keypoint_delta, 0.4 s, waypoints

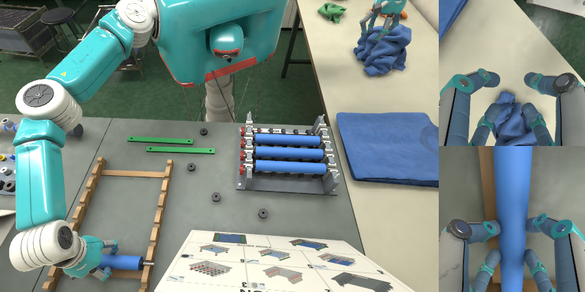R -320 620 73, 0 100 0, 74 0 67, 39, tips 0 -25 122, 28 0 123, 0 28 123, -27 0 123. L 508 417 732, 0 100 -1, -100 0 9, 42, tips 0 27 123, 27 0 123, 0 -28 123, -27 0 123. Base. Camera 1417, -3 83 56, 100 3 0

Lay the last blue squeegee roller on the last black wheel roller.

R520456528510499509488499490t500519491i468500483m500469484r530500484 L500500500500500500500500499t500500500i500500500m500500500r500500500 B500500500
